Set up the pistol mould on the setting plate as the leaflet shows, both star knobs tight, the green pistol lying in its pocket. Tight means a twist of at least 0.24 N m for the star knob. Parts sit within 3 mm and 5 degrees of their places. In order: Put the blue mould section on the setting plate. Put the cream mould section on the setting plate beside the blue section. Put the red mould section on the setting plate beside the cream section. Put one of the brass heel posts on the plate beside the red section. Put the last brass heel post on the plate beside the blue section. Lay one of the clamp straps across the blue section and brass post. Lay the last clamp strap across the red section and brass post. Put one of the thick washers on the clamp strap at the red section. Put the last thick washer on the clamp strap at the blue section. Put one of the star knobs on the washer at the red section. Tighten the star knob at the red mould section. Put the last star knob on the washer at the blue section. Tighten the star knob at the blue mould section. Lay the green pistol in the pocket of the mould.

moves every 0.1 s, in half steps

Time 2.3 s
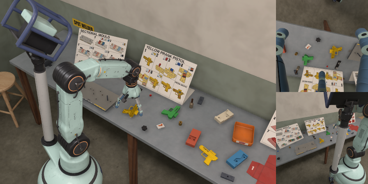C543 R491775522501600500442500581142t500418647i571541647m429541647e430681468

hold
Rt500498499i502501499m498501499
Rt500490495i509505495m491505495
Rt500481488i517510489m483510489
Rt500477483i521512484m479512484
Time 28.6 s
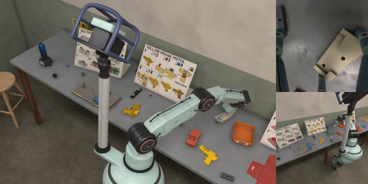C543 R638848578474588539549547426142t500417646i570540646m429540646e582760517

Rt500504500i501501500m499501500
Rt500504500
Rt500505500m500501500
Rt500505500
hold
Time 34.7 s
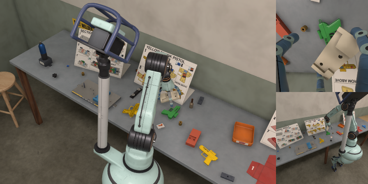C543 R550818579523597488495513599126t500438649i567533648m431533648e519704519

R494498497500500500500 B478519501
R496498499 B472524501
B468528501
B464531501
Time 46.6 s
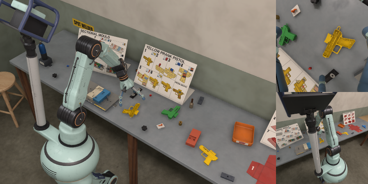C543 R495824583537590475425545550142t500409641i579546641m421546641e437702552

R612504433500496497500
R611504434
R611504434500498497500
R613504436500496497500
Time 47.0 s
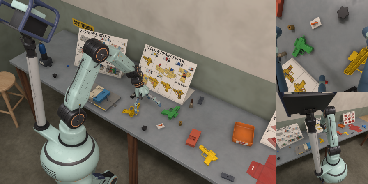C543 R519824568538589476425545548142t500409641i579546641m421546641e446704548

R615504433
R615504433500498497500
R614506434500496497500
R614506434
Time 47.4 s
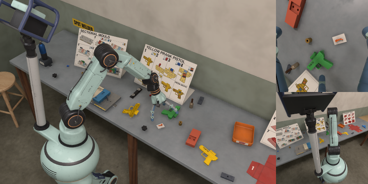C543 R544825553538589476423545546142t500409641i579546641m421546641e459710544

R612504433500498497500
R611504434498496496500
R615504433
R618506433500496497500
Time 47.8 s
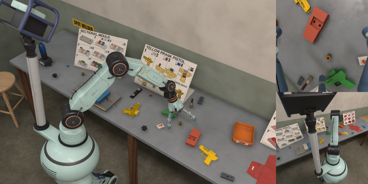C543 R568825538539589477423546544142t500409641i579546641m421546641e472718538

R615508433
R612512433500498497500
R600520440500498497500
R568536460
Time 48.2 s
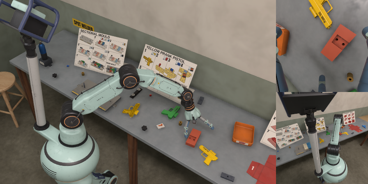C543 R590829524540589477422546543142t500409641i579546641m421546641e487733531

R532546483498498496500
R510530498
R501512501
hold
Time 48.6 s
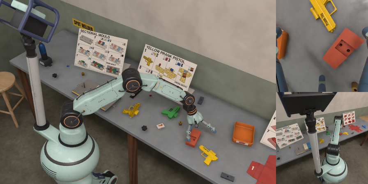C543 R593834523541588477423547542142t500409641i579546641m421546641e490738530

hold
R500520497501500501500
R498538496
R498544496
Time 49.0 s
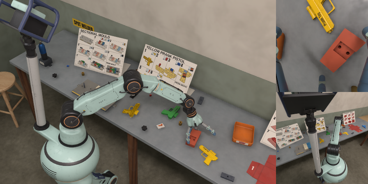C543 R593839523541589478422546542142t500409641i579546641m421546641e491741530

R499544499
R500542500
R500534500
R500518500
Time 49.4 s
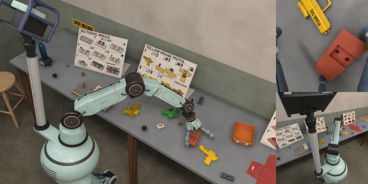C543 R592848523541589478422546542142t500409641i579546641m421546641e494745530

R500504500
hold
hold
R500502500t500505504i497498503m503498503
hold
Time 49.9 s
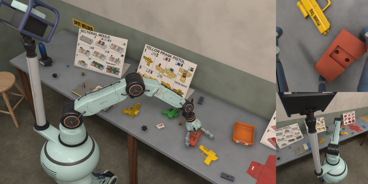C543 R592848523541589478422547542142t500411643i578545642m422545642e494746530

Rt500505503i496497503m503498503
Rt500505502i494497503m505497503
Ri494497503m506497503
Rm506497502
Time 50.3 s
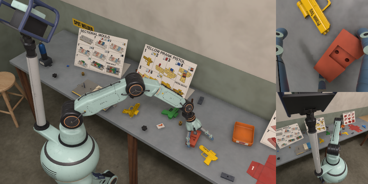C543 R592848523541588478422547542142t500417646i572542646m428542646e494746530

Rt500501501i497498501m504498501
Rt500502501i495497501m502499501
Rt500504501i499499501
Rt500505500
Rt500504500
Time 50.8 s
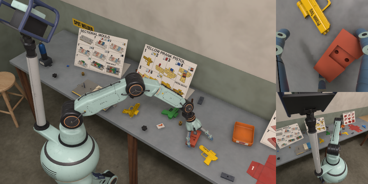C543 R592848523541588478422547542142t500421647i571540646m429541646e494746530

Rt500504499i499500500
Rt500503500i499500500
Rt500503500
Rt500502500
Rt500502500
hold
Rt500501500
Rt500501500
Rt500497500i498499501m503498501
Rt500501501i493496503m508496503
Rt500506502i487493504m513492504
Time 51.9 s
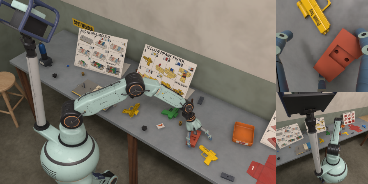C543 R592848523541589478422547542138t500428647i570539647m431539647e494746530

Rt500511502i483491505m517490505
Rm517492505
Ri484494504
R500496500
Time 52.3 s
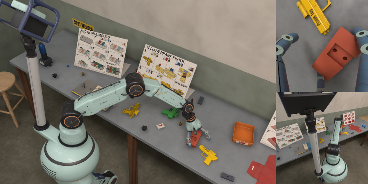C543 R593848523541588478422547542127t500438649i569534648m432534648e494746530

R500492500
R500474500
R500446500
R494416503503502500500
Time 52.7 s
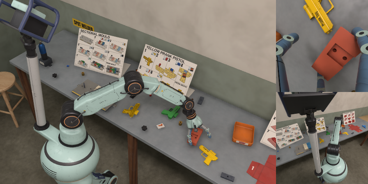C543 R592840523541588478422547542127t500438649i568534648m432534648e492742530

R483392509506508500500
R458398527511520500500
R425430548520534502500
R403462563526544505500
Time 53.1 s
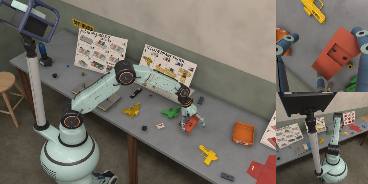C543 R580821530537591481433541562127t500438649i569534648m432534648e482726532

R393488567527550506500
R389500569527552506500
R388502570527554509500
R389502569526554511500
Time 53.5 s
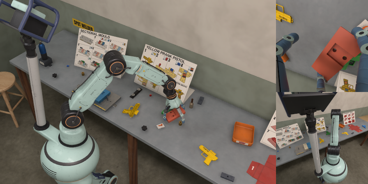C543 R556821546527595487462523589127t500438649i569533648m432534648e469715536

R390502567523554511500
R388502570522556512500
R388502570522556512500
R388502570519556512500
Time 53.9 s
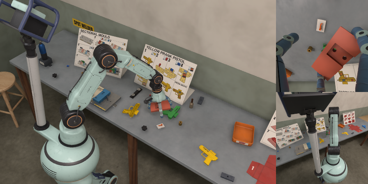C543 R531822561517598494501506600127t500438649i569533648m432533648e458708540

R389502569517556514500
R389502571517556514500
R390502570516556515500
R389504569515556517500
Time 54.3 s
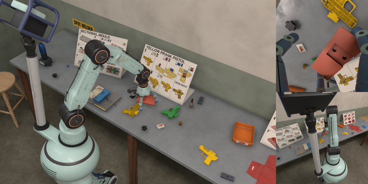C543 R507822576506600500542497591127t500438649i569533648m432533648e448703542

R388504570513556518500
R390502570510556518500
R390502570509556520500
R390502570508556521500
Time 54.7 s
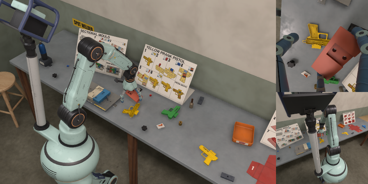C543 R482823592495600507576499565126t500438649i569533648m432533648e440700545

R389502569506556520500
R388502570505556521500
R392504569504556523500
R392504569502556524500
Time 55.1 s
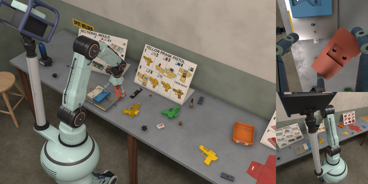C543 R458824607485598514596511527126t500438649i569533648m432533648e435700548

R390502570501554525500
R389502571499554524500
R390504570498554526500
R389504569497554527500
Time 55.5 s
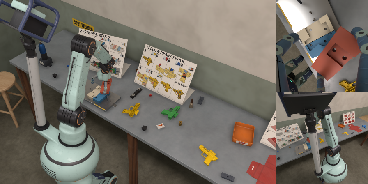C543 R433824623474594521595529487127t500438649i569533648m432533648e430701553

R388502570495554528500
R390504570494552527500
R395510568492550529500
R417522554494538524500
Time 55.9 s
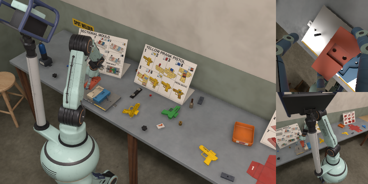C543 R410826637465590526576544453127t500438649i569533648m432533648e425705562

R453536530498522514500
R481532512500510506500
R494516503
hold
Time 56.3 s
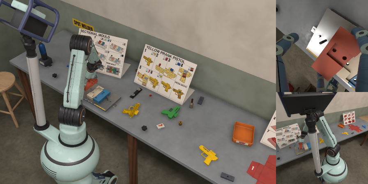C543 R406831640463588528571547447127t500438649i569533648m432533648e424709568

R500500500
hold
R500504500
R500516497499500499500
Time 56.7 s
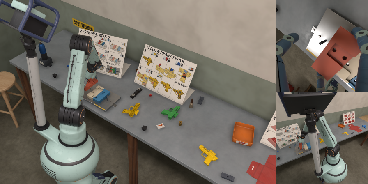C543 R406832640463588529571547447127t500438649i569533648m432533648e424709568

R500526494497498497500
R498530493
R498528496499498499500
R501528496
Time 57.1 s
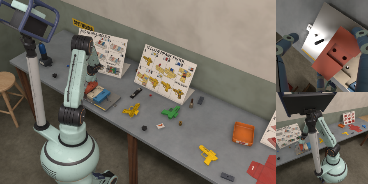C543 R405839639464589527572545448127t500438649i569533648m432533648e424712572

R503522497
R501510499
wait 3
R500500500
hold
hold
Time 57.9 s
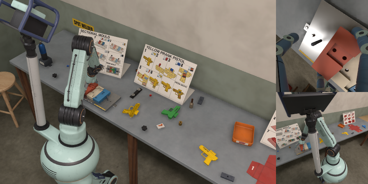C543 R406841639464589527572545448127t500438649i569533648m432533648e425713573

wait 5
R501500499
R501504499
R501508499499502499500
R500510500
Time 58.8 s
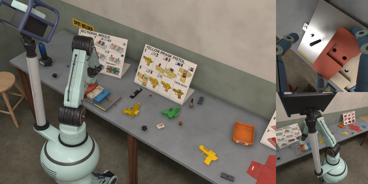C543 R406843639464590527572545447127t500438649i569533648m432533648e425714574

R500510500500500500500
R500510500
R501510499
R501510499
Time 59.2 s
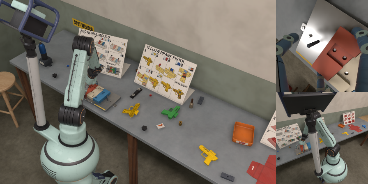C543 R406845639464589527572545447126t500438649i569533648m432533648e425715575

hold
hold
R500500500
hold
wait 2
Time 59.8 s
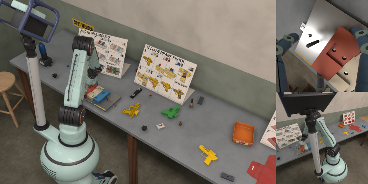C543 R406845639464589527572545447126t500438649i569532648m432532648e425716576

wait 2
Rt500499500i485498504m513496503
Rt500491499i492502502m506501501
Rt500479496i503509498m495507497
R499500499t500476494i509512494m489510494
Rt500482494i510510493m489511493
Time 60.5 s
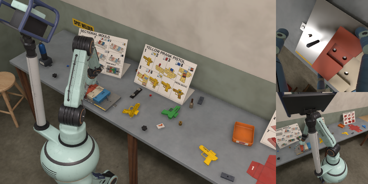C543 R406845638464589527572545447142t500415644i574541645m425539645e425715576

R500500500i508509494m493508495
Ri503504497m498504498
Ri500501500m501502500
hold
hold
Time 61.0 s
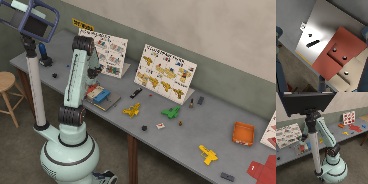C543 R406845638464589527572545447142t500410642i578545642m422545642e425715576

hold
hold
R500470500
R499438504500498500500
R491420522503482491500
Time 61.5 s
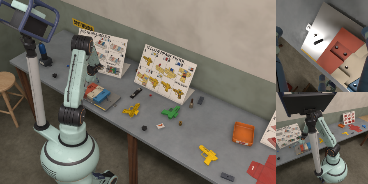C543 R406836639464590526574544449142t500410642i578545642m422545642e425712572

R483418547505462480500t500507504i495497503m504497503
R475448570508442471500t500513505i490494505m509494505
R472482586509426464500m509494505
R470502593506420464500t500507501i492496502m509495502
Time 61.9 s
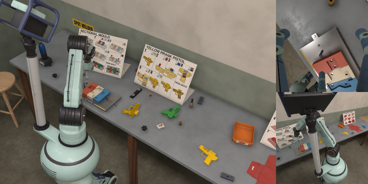C543 R401827655476596517596525493142t500422647i570540646m430540646e419713574

R469510594503418467500t500503500i488493501m512493501
R469514592500418470500t500502500i489494500m510494500
R468516593499416472500t500504500i490494500m510494500
R469520592496420475500t500510500i490494500m510495500
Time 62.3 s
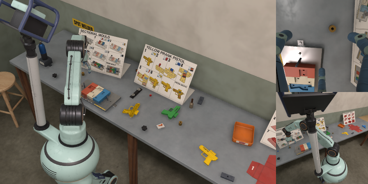C543 R394830675492600505585505553120t500427647i556533646m444532647e410731590

R471526583494428480500t500510500i489494500m510494500
R481536556495450487500t500509500i489494500m510494500
R490546529498474493500t500508500i489494500m510494500
R498532511t500508500i489494500m510494500
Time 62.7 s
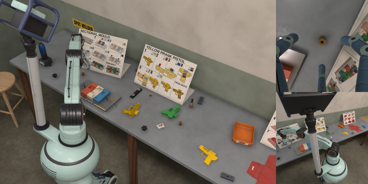C543 R391838685500600499564501577092t500439647i543525647m456525647e402755601

R500512503503498500500t500509500i490494500m510494500
Rt500510500i490494500m510494500
Rt500510500i490494500m511494500
Rt500509500i490494500m511494500
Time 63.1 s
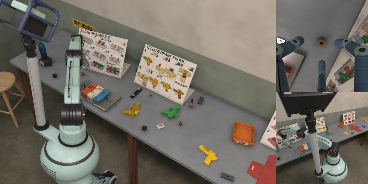C543 R391839685500600500564500577065t500451647i531518647m468518647e402755601

Rt500512500i496497500m505497500
Rt500512500i496497500m505497500
R500514500t500512500
R504532498500498500500t500501499m503498499
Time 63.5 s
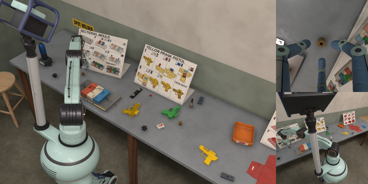C543 R391841685500600500564500577047t500466647i526515647m474515647e402755602

R504544498500496500500t500504499i492496498m507496498
R503544497t500503500i499500500m501500500
R501540499t500506499i496498498m504498498
R501534499t500500501i503502501m497502501
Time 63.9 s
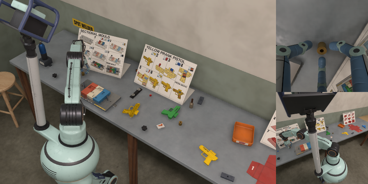C543 R392850684500600500562500578038t500469646i522513645m478513645e403759603

R500522500t500501500i499500500m500499500
R500510500t500505499i495497499m505497499
Rt500501500i501500500m499501500
Rt500501501i503502501m497502501
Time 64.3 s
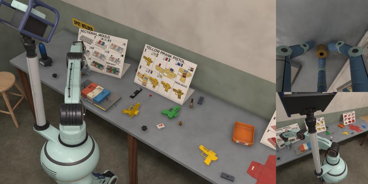C543 R392852685500600500562500578036t500471646i521512645m479512645e403761603

Rt500500501i500500501m500500501
Rt500505500i497498501
Rt500506500m504498500
Rt500505500i496498500m504498500
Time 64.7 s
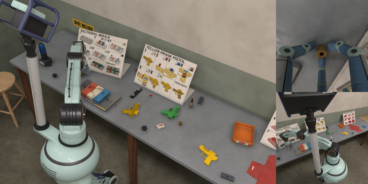C543 R392852685500600500562500578031t500475647i520511647m480512646e403761603

Rt500505500i495497500m504498500
Rt500505500i495497500m504498500
Rt500505500i495497500m504498500
Rt500505500i495497500m504498500
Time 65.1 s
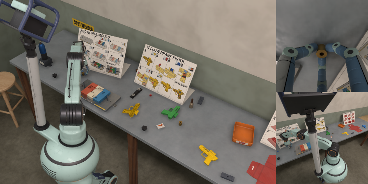C543 R392852685500600500562500578020t500481647i515509647m484509646e403761603

Rt500505500i495497500m504498500
Rt500500499i500500499m504497500
Rt500504498i494497497m504497498
Rt500508496i489493494m509495495
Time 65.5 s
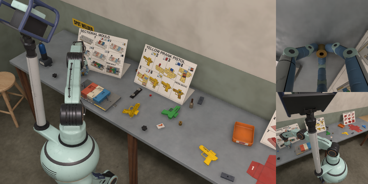C543 R392852685500600500562500578017t500482647i514508647m486508647e403761603

Rt500510496i487493493m510494494
Rt500508496i490494494m509495495
hold
hold
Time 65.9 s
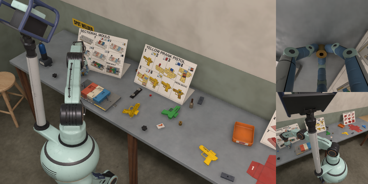C543 R392852685500600500562500578016t500483646i513508646m486508646e403761603

Rt500508497i491493495
hold
R500496500
R500492500
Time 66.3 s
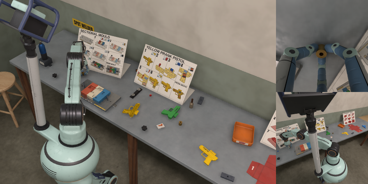C543 R392852685500600500562500578016t500483647i513508646m486508646e403761603

R500476500
R500454500
R500424497500498500500
R501400493t500510496i489492494m510495494
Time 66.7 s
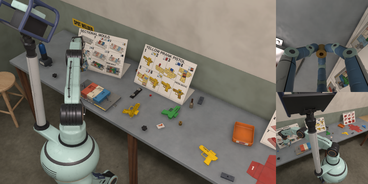C543 R392839684500600500562500579016t500483647i513508646m486508646e403755601

R503408465500490500500t500511495i487492493m512494493
R506430426500478500500i486491492
R508464401499470499500t500511495
R509492388497468500500
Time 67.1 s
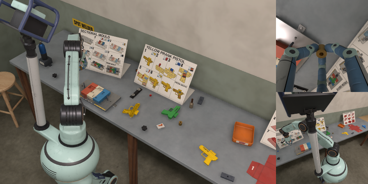C543 R393827667500600501547499588016t500483647i513508646m487508646e406732591

R508512387497468500500
R509520394497470500500
R508530425499478501500
R504538460499488501500
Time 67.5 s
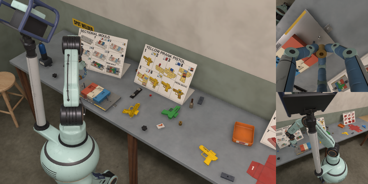C543 R395832648500600501530499596016t500483647i513507646m487508646e408718580

R501530487i488491493m511494494
R500514497499498499500t500508496i491493495m508496496
hold
hold
